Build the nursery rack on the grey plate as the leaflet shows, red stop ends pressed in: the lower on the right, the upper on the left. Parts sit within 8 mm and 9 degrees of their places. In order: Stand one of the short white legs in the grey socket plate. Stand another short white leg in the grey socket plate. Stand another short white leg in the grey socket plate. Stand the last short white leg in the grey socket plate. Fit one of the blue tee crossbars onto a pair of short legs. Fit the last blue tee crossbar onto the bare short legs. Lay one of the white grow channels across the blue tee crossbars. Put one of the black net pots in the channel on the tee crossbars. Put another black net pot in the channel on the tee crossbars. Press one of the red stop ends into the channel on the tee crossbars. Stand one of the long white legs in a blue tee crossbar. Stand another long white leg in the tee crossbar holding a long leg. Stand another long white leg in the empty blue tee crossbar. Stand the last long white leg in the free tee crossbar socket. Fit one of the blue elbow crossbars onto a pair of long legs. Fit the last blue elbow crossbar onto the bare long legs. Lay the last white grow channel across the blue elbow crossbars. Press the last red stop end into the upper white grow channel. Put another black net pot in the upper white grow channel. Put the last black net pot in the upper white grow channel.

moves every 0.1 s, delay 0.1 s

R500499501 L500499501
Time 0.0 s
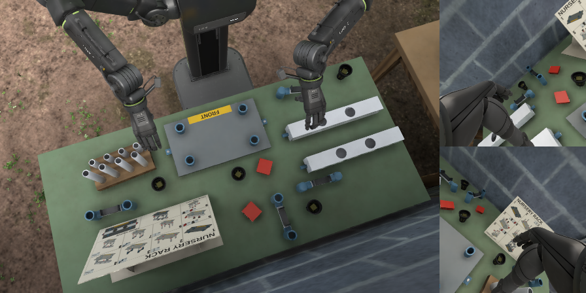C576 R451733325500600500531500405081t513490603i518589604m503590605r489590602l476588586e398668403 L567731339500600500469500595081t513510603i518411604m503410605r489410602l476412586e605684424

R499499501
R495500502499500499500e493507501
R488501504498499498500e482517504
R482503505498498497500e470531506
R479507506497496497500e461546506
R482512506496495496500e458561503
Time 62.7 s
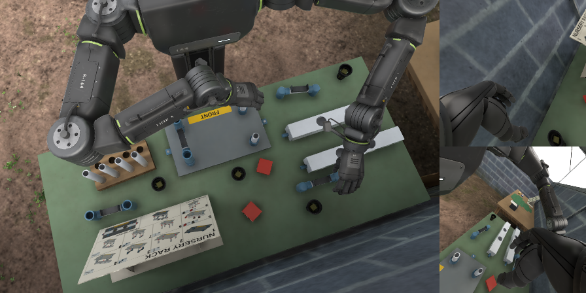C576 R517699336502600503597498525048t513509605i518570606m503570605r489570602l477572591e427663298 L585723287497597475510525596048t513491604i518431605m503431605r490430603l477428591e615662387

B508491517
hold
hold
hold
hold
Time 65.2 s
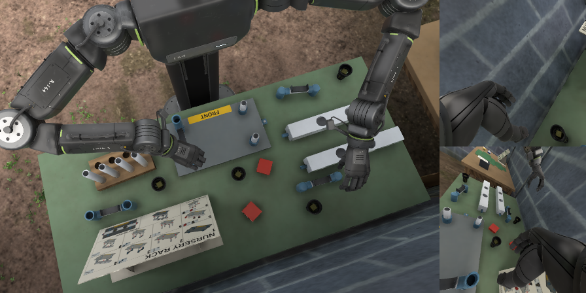C576 R477734306495600509594507467048t513509605i518570606m503570605r489570602l477572591e383676312 L589723288499597475504526597048t513491604i518431605m503431605r490430603l477428591e613662390

R451537466501520503500
R450537466501520504500
R450537466500520504500
R450536468500520504500
R449536469500520503500
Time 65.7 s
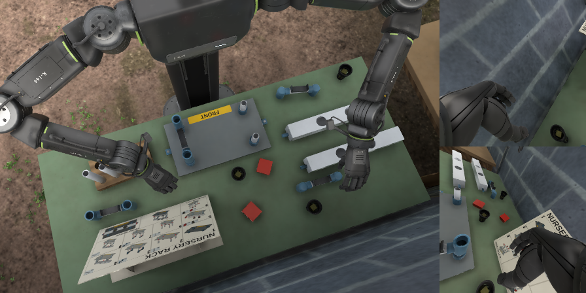C576 R457750292494599513580512442048t513509605i518570606m503570605r489570602l477572591e374676322 L589723288499597475504526597048t513491604i518431605m503431605r490430603l477428591e613662389

R448535470501520503500
R446534472501520503500
R444533474501520504500
R443533477500520504500
R441532479500519503500
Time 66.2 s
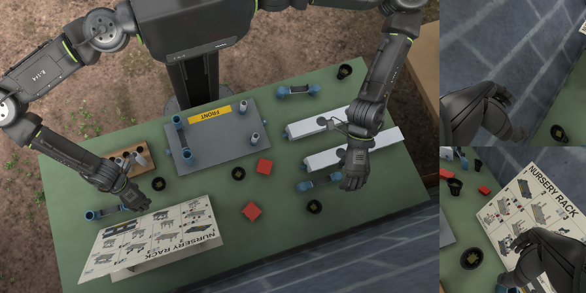C576 R435765279494598516560517422048t513509605i518570606m503570605r489570602l477572591e372677326 L589723288499597475504525597048t513491604i518431605m503431605r490430603l477428591e613662389

R441531481500519503500e500503501
R443529482501518503500e503503496
R448528484501517503500e505507494
R461526488500514503500
R474524493500510502500
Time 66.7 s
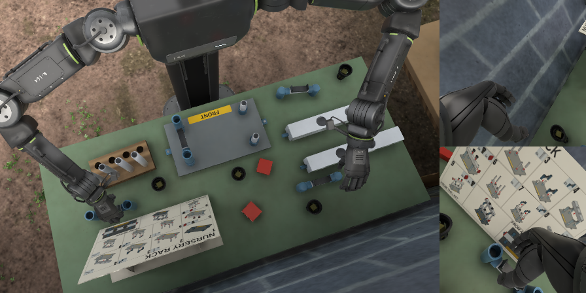C576 R411778271495598520536520409048t513509605i518570606m503570605r489570602l477572591e372678326 L589723288499597475504525597048t513491604i518431605m503431605r490430603l477428591e613662389

R487516497
hold
hold
hold
hold
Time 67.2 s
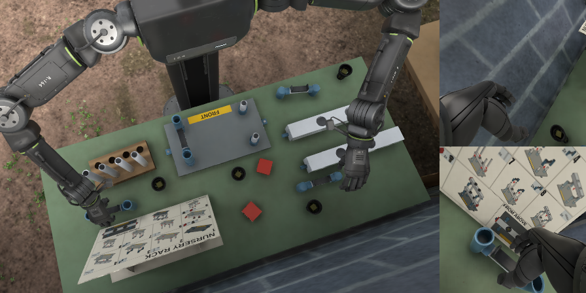C576 R404785269495598520528521406048t513509605i518570606m503570605r489570602l477572591e373681325 L589723288499597475504525597048t513491604i518431605m503431605r490430603l477428591e613662390

R500503499500501501500 Lt500505500i500495500m500495500r500495500l500496500
R500506498 Lt500510500i500489500m500489500r500489500l500493499
R500511498499501501500 Lt500515500i500485500m500485500r500485500l500490497
R500514500 Lt500514499i500486500m500486500r500486499l500489495
R500516501
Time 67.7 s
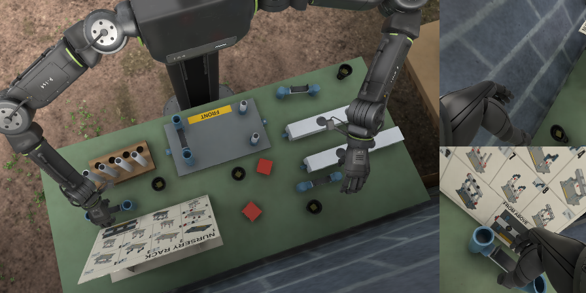C576 R404787268494598520526521406048t513509605i518570606m503570605r489570602l477572591e375683324 L589723288499597475504525597073t513503605i518417605m503418606r489417603l477420590e613662390

R500515501
R501510501500500500500 Lr500499500
R500505501
hold
R500500501
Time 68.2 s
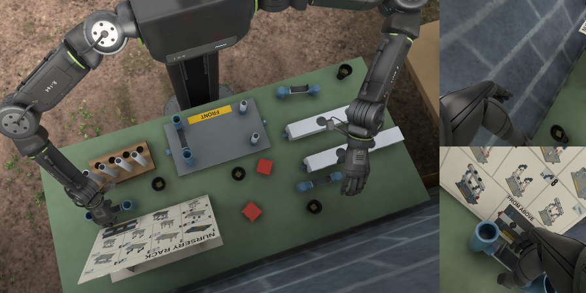C576 R404792268494598520526521406048t513509605i518570606m503570605r489570602l477572591e377686323 L589723288499597475504525597081t513509604i518414605m503412605r489411602l477413586e613662390

hold
hold
hold
hold
L501500502
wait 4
R500500501t500505500i500495500m500494500r500494500l500493500 L504505504500499499500
R500501501t500511500i500489500m500488500r500489500l500487500 L508512509501499499500
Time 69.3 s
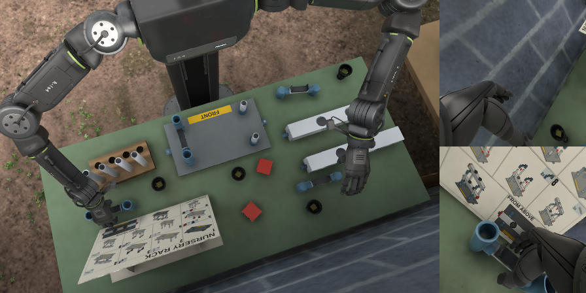C576 R404792268494598520526521406048t513509605i518570606m503570605r489570602l477572591e377687323 L589723289499597475504525597081t513509604i518413605m503412605r489411602l477413586e613662390

Rt500512500i500488500m500488500r500488500l500487500 L515525514502497498500
Rt500512500i500487500m500487500r500488500l500487500 L520535519503496497500
Rt500512500i500488500m500489500r500488500l500494500 L525542524504495496500
R500497501t500508500i500494500m500494500r500495500l501495500 L528545528505494496500
R501489501500499500500t500504499i500497499m501498499r500494500l501495500 L531546530505493495500
